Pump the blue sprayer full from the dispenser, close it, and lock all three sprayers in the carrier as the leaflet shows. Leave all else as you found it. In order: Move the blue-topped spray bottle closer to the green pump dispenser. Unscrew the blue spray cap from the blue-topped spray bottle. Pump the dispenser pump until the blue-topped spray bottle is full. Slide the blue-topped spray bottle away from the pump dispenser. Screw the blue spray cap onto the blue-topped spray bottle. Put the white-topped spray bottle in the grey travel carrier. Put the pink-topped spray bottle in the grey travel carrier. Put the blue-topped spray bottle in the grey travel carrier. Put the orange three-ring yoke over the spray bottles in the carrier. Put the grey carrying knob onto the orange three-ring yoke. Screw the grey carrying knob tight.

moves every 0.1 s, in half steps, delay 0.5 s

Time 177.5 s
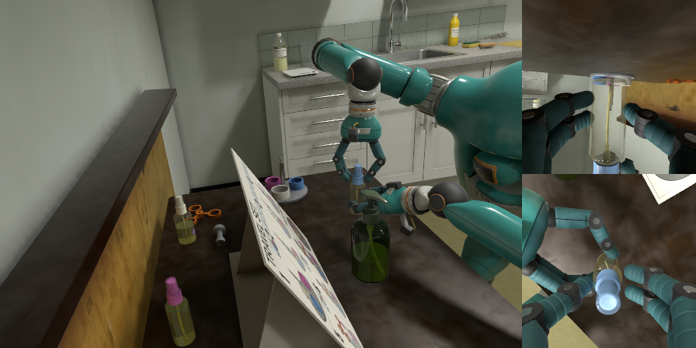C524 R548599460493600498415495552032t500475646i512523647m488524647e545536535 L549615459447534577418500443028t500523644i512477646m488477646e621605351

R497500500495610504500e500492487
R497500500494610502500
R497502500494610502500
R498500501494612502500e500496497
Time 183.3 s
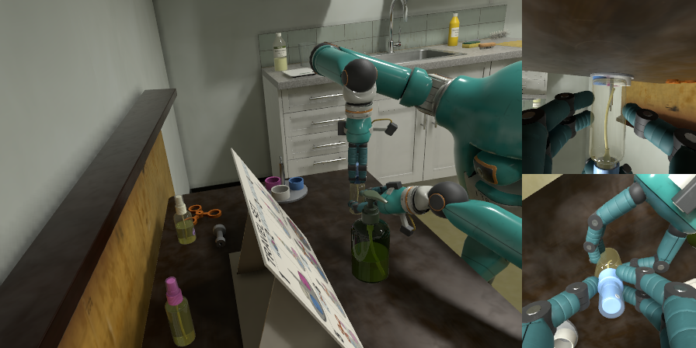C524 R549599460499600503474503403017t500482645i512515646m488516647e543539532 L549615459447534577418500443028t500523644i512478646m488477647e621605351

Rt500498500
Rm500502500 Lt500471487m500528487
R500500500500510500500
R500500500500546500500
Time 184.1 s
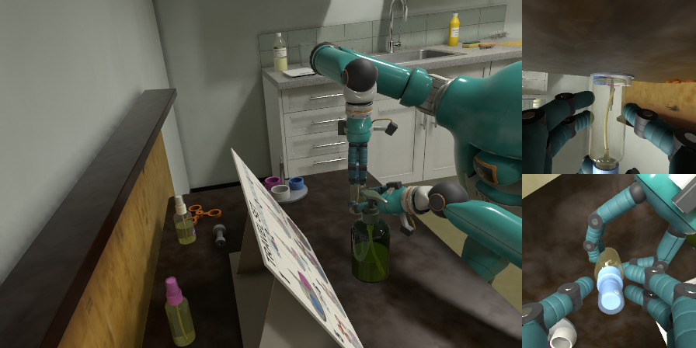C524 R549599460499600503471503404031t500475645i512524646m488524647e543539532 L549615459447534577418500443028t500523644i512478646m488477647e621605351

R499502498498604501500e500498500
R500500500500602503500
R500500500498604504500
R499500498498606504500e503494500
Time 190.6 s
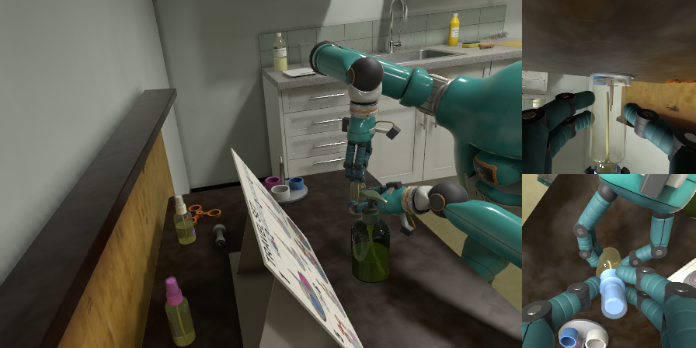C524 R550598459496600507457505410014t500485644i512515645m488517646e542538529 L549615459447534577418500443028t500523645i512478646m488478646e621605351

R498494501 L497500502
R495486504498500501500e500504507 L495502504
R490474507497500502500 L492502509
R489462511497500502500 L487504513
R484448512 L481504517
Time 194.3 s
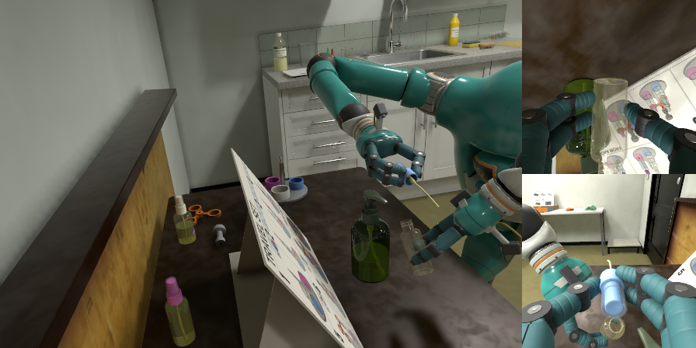C524 R557575404517518403402500483014t500485644i512515645m488517646e540546532 L560609392436574521445476420028t500524645i512479646m488479646e650574327

R500508503 L494498505
R498516504 L487498510
R498522504e499504498 L485496514
R498524504e499502496 L481496515498500501500t500470486i500522491m500525489
R501522504e499500496 L479496516498502501500
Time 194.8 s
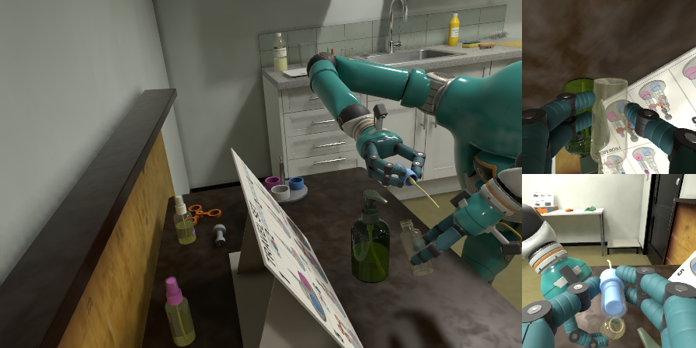C524 R557576404517518403402500483014t500485644i512515645m488517646e540547532 L560609392436574521445476420028t500524645i512479646m488479646e649574327

R501520504e500496497 L482496516
R500512503e500496497 L484496515
R498506501e500498497 L487496510
L490496507
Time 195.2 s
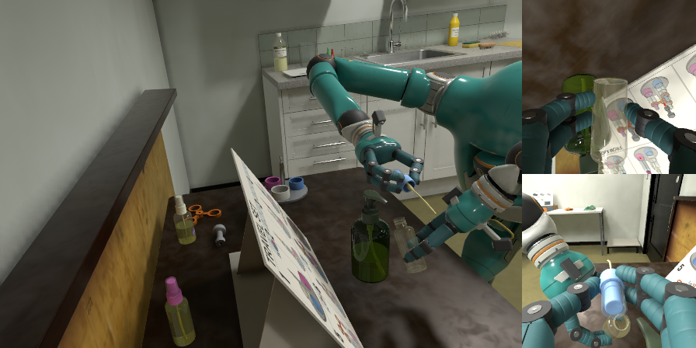C524 R557580405517518403401500483014t500485644i512515645m488517646e540547532 L557608395436574521445475420028t500524645i512479646m488479646e645575328

R500500500
hold
hold
R500512500
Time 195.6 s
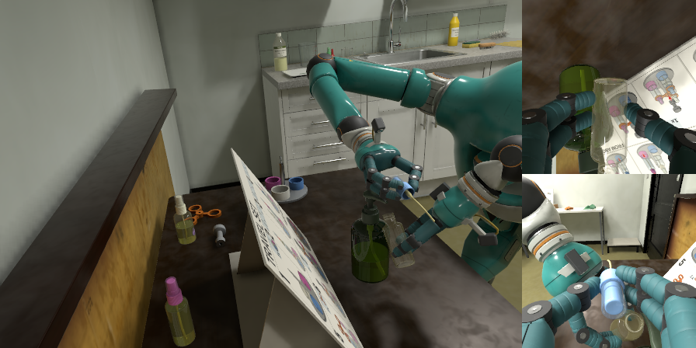C524 R556583405517518403401500483014t500485644i512515645m488517646e540547532 L553607398436574521444475421028t500524645i512479646m488479646e640575330

R500524500
R500528500e497498487
R500532500t500527486m500473487e497496487
R500536500
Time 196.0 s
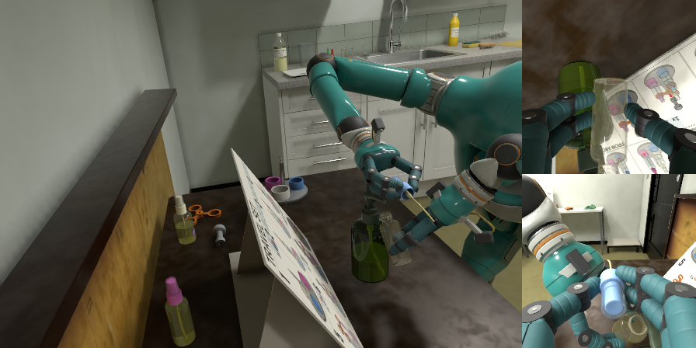C524 R556583405517518403401500483014t500485644i512515645m488517646e540547532 L553607398437574521445475421028t500524645i512479646m488479646e639575330

R500538500
R498532501
Rt500529483i500479490m500475488
hold
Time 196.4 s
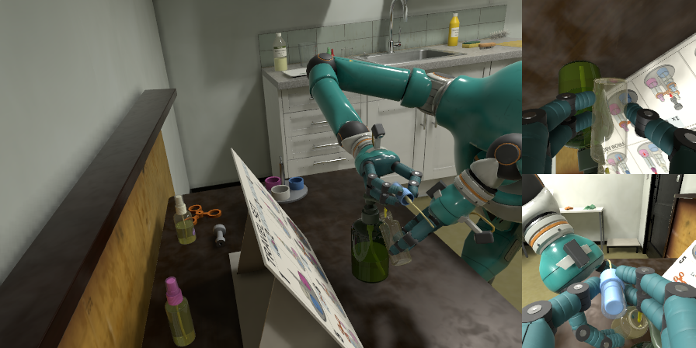C524 R557586405517517403401499483014t500485644i512515645m488517646e540546530 L553607399436574521445475421028t500524645i512479646m488479646e639576330

hold
hold
hold
hold
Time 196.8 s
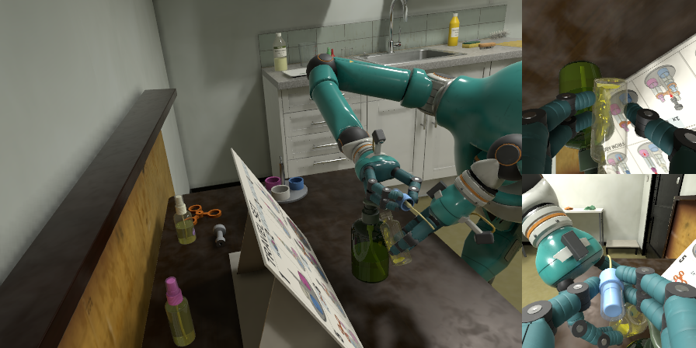C524 R556588405516516403402497483014t500485644i512514645m488516646e539547529 L553607399436574521445475421028t500524645i512479646m488479646e639576330

hold
hold
hold
R501510502
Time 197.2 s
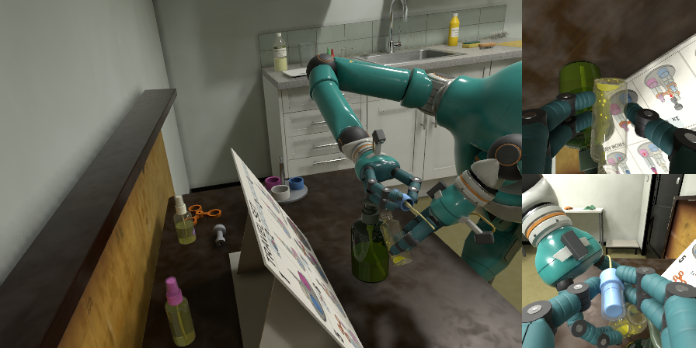C524 R556588405516516403402497483014t500485644i512515645m488517646e539547529 L553607399436574521445475421028t500524645i512479646m488479646e639576330

R501494502
R500480500
R500474500502500496500
R500480497498506497500 L500502500499500498500
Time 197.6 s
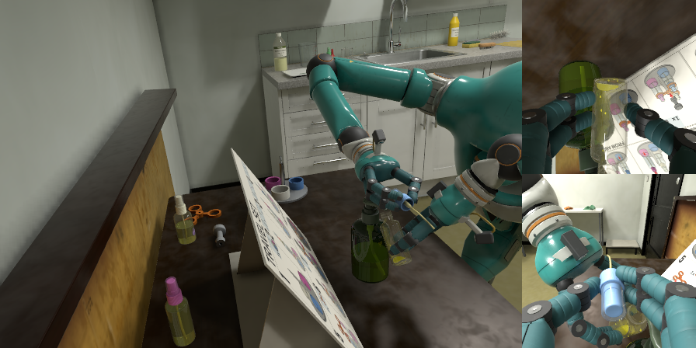C524 R556588405516516403402497483014t500485644i512515645m488517646e539547529 L553607399436574521445475421028t500524645i512479646m488479646e639576330

R500484493492514496500
R497490490490520497500t500523488i500482493m500479491
R493496488490526500500t500519491i500485495m500482493
R490502490493524500500
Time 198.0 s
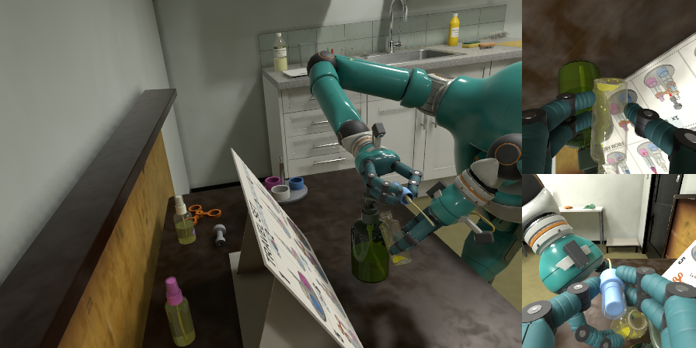C524 R556584405516518403401499483013t500485644i512515645m488517646e540545530 L553607398436574521445475421028t500524645i512479646m488479646e639576330

R492504496497514500500t500521490i500483493m500480492 Lt500469485i500523491
hold
hold
hold
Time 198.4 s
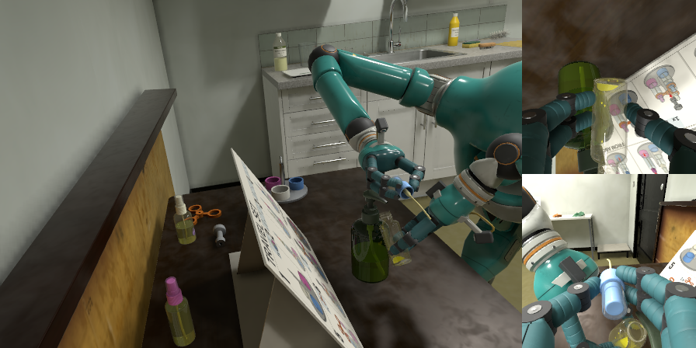C524 R555581403503511401400500497014t500485644i512515645m488517647e541539526 L553607398437575520445475421028t500524645i512479646m488479646e639576330

hold
hold
hold
hold
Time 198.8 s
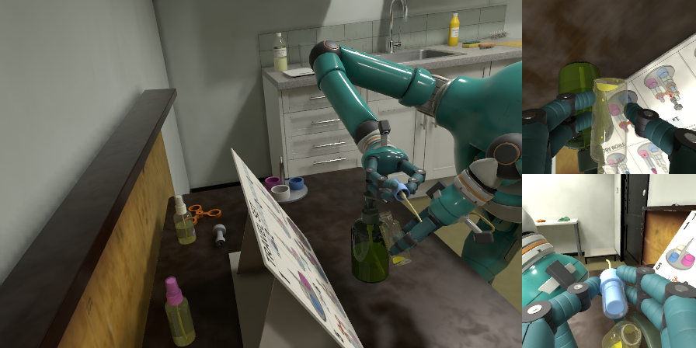C524 R554582403497510401400500503014t500485644i512515646m488517647e541538523 L553607399437575520445475421028t500524645i512479646m488479646e639576330

R500502500
R500516500t500520491m500481492
R500534500
R500540500e487528487
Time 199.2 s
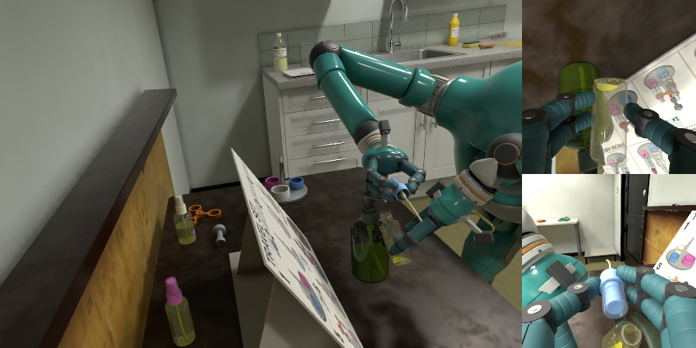C524 R554582403497510401400500503014t500485644i512515646m488517647e541538523 L553607398437575520445475421028t500524645i512479646m488478646e639576330

R501538502t500522489m500480491e490524487
R501516502500500497500t500524487i500481491m500478490e496510495
R500492500t500527485i500479490m500476489
R500476500
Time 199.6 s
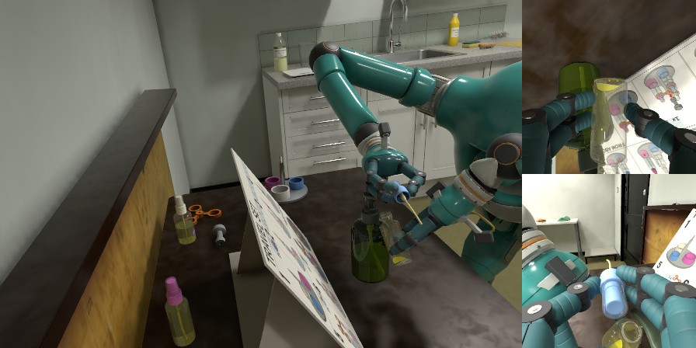C524 R554585403497510401400499503014t500485644i512515646m488517647e541539522 L553607399437575520445475421028t500524645i512479646m488478646e639576330

R501478502i500478490
R501498502m500475489
R500520500t500525487i500480491m500477490
R499534498t500519490i500484493m500481492
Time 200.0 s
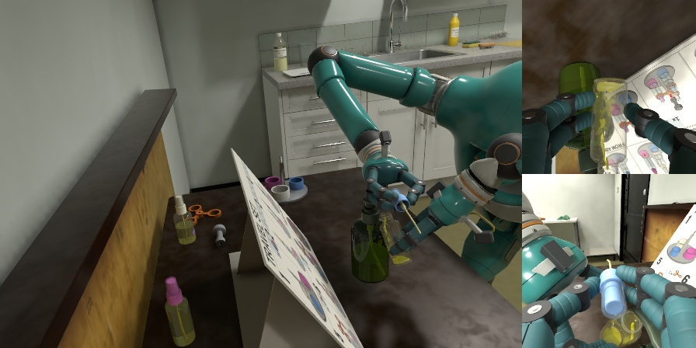C524 R554586403496510401400498503014t500485644i512515645m488517646e540540522 L553607399437575520445475421028t500524645i512479646m488478646e639575331

R500538500t500522489i500483492m500480491 L499500498
R500518500t500525487i500480491m500477490
R498494501t500528484i500478489m500475488
R498476501
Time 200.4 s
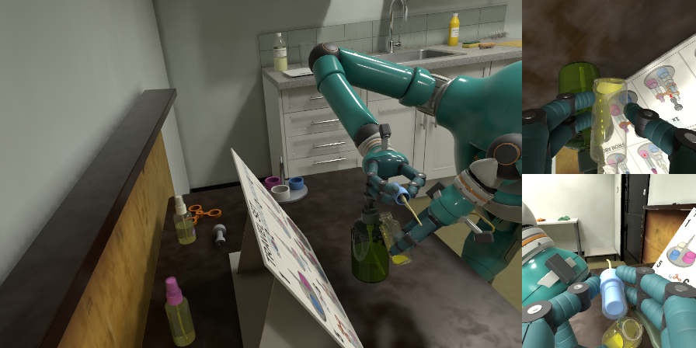C524 R554585403497510401400499503014t500485644i512515645m488517647e540540522 L553607399437575520445475421028t500524645i512479646m488478646e639575330

R500476500 Lt500468484i500524490m500524490
R500498500
R500522500t500525486i500479490m500476489
R500536500t500520491i500484493m500481492e488526491
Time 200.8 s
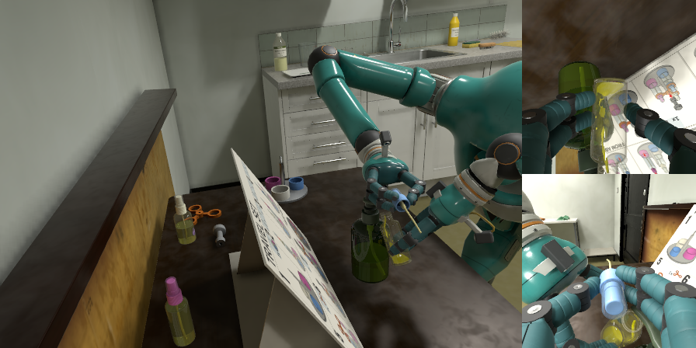C524 R554586403496510401400498503014t500485644i512515645m488517646e540540521 L553607398437575520445475421028t500524645i512479646m488478646e639575330

R500538500t500522489i500482492m500479491
R500516500t500525487i500480491m500477490
R501492502t500528484i500477489m500475488
R501476502
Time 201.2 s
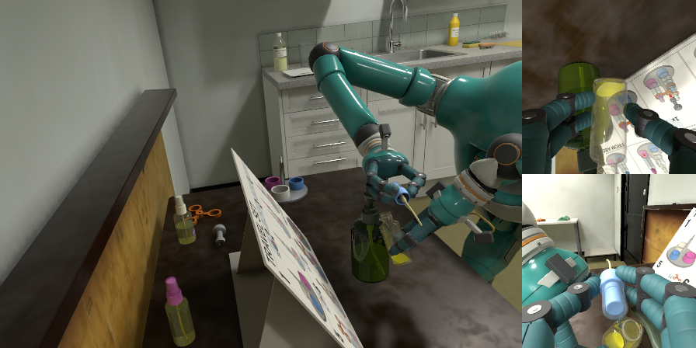C524 R554585403497510401400499503013t500485644i512515645m488517646e541539522 L553607398437575520445475421028t500523645i512479646m488478646e639575330

R498476501
R500498500
R500520500t500525486i500479490m500476489
R500534500t500520491i500484493m500481492
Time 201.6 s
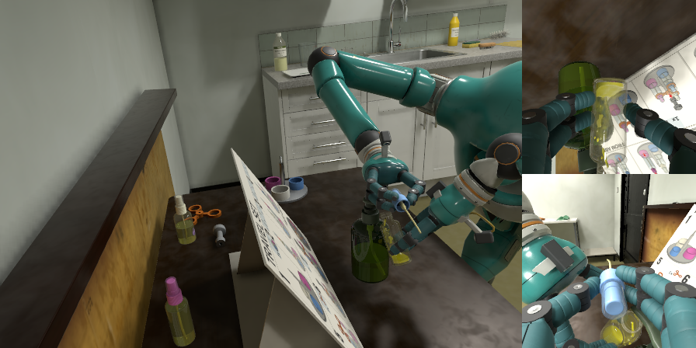C524 R554586403496510401400498503014t500485644i512515645m488517646e540540522 L553607398437575520445475421028t500523645i512479646m488478646e639575330

R500538500t500522489i500482492m500479491
R500516500t500525487i500480491m500477490
R501492502t500528484i500477489m500475488
R501476502
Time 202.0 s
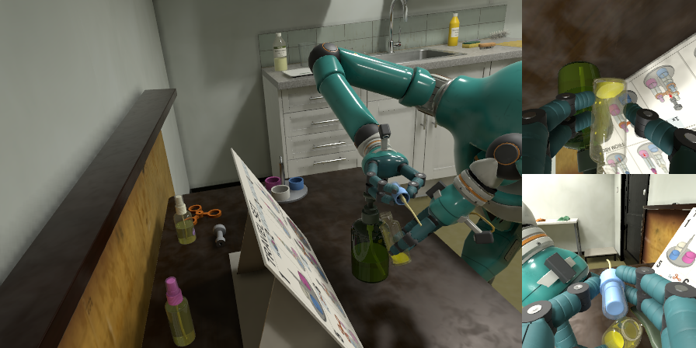C524 R554585403497510401400499503013t500485644i512515645m488517646e540540522 L553607398437575520445475421028t500523645i512479646m488478646e639575330

R500476500
R500498500
R500520500t500525486i500479490m500476489
R500534500t500520491i500483493m500481492e490522487
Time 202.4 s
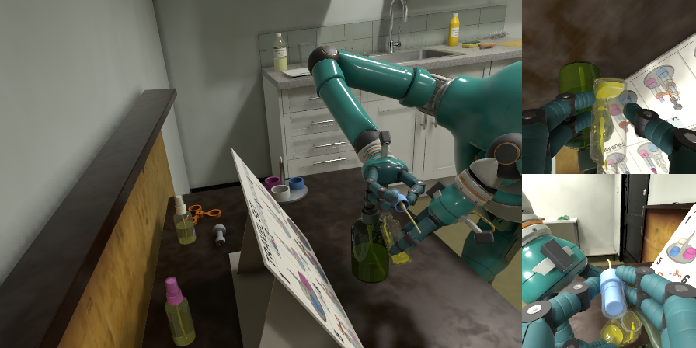C524 R554586403496510401400498503014t500485644i512515645m488517646e540540521 L553607398437575520445475421028t500523645i512479646m488478646e639575330

R501538502t500522489i500482492m500479491e490524490
R501516502t500525487i500479490m500477490
R500492500t500528484i500477489m500475488
R500476500499500496500
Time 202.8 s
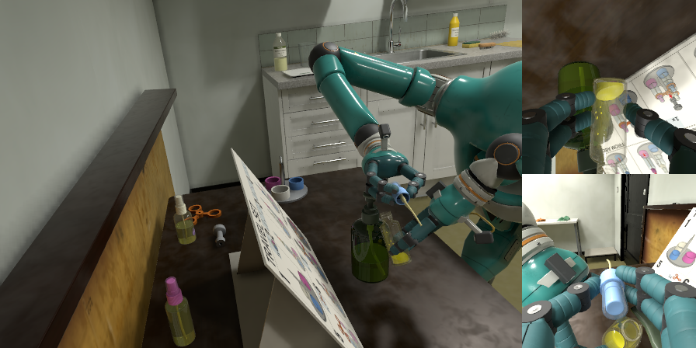C524 R554585403497510401400499503013t500485644i512515645m488517646e541539522 L553607398437575520445475421028t500523645i512479646m488478646e639575330

R501476502
R501498502t500527485
R500520500t500525487i500479490m500476490
R500534500t500520491i500483493m500481492
